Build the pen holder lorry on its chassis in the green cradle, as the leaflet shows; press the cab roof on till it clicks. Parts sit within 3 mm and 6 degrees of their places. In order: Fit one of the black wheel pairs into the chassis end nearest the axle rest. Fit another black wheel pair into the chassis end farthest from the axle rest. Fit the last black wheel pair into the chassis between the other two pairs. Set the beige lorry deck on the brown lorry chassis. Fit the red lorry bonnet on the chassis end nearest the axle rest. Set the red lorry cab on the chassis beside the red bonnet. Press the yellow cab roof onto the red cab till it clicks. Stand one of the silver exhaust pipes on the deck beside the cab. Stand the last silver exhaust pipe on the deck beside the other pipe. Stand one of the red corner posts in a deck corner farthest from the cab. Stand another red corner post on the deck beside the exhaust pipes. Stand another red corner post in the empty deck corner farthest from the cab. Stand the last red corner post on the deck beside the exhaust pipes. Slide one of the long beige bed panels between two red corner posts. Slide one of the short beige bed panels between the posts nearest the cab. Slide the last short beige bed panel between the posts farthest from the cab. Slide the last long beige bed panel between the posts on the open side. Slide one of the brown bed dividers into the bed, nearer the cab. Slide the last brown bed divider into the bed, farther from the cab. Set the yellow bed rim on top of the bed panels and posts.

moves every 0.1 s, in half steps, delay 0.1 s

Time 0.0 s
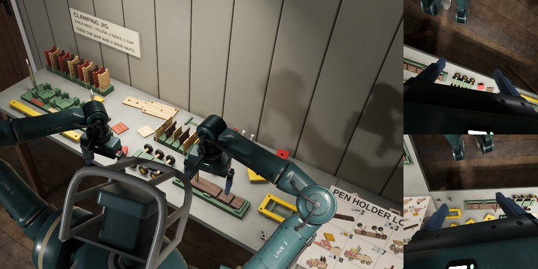C543 R511714426500600499407500538110e569672380 L431725449500600500407500537110e364671416

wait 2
L496500501500496500500
L489498506501492497500
L484496508501488496500
L476496511502484495500e482510485
L471496514502478495500e478512480
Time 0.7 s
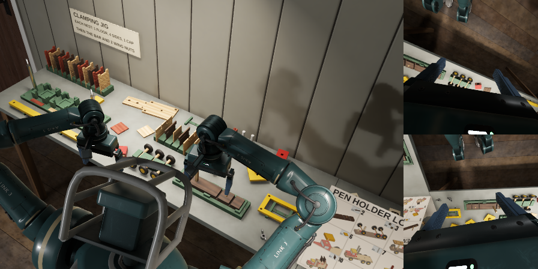C543 R511714426500600499407500538110e569672380 L428724451502600500404502528110e361673414

L467496514502474493500e474520480
L461496516501470491500e469528479
L457498515500466489500e467532478
L457502515499464490500e467536478
L457508515498462488500e468542482
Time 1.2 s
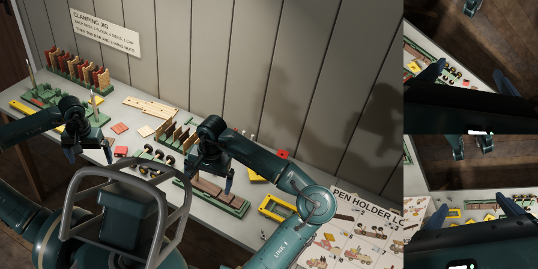C543 R511714425500600499407500538110e569672380 L416724455512599503401512496110e353681408

L457512515495462487500e467550484
L460516514493462486500e468556488
L467522514492462484500e472562493
L473528514490464482500e476564498
L481532513486466484500e483562506
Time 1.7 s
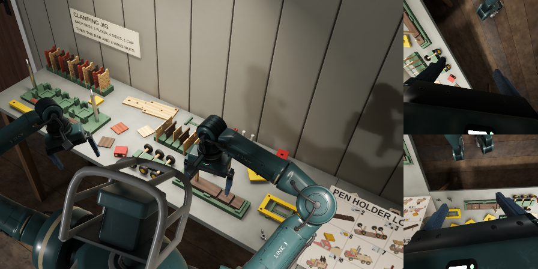C543 R511714425500600500407500538110e569672380 L408729459525597502410524464110e344697406

L492534513485468486500e488566515
L502536516485472488500e496564525
L512536517483476489500e501564534
L522534515482478491500e508558540
L533532516483482495500e516554545
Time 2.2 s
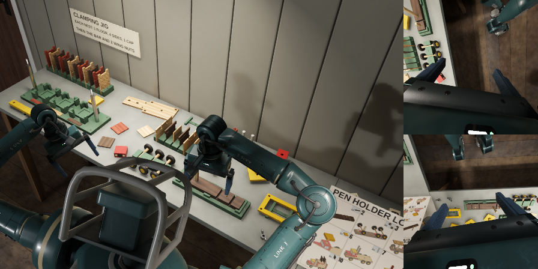C543 R511714425500600500407500538110e569672380 L409738463536593495426525438110e344714413

Re500500500 L540528516485484499500e522544550
L546524516486486503500e525534553
Re499498498 L552518515487488507500e533522558
L551516514490490508500e538510559
L549508512493492511500e536500553
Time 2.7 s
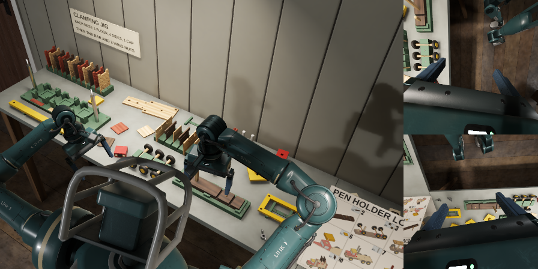C543 R511714426500600499407500538110e569672380 L422744467534593488433515427110e352722427

L546504511496492514500e540494552
L545500512500492517500e541488549
Re501498497 L540498511500490517500e541480543
Re499500498 L536496511502490518500e537472538
L531492510504492518500e534468530
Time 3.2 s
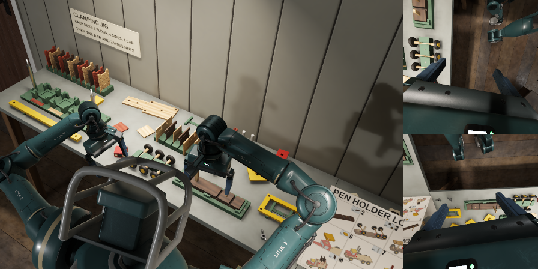C543 R511714425500600499407500538110e569672380 L433744470519597489438503421110e363718440

L527490510506492517500e533468527
L520490508508492516500e531472523
L515492507508492516500e525472517
L513492508509494514500e522476514
L511490507508494510500e519480510
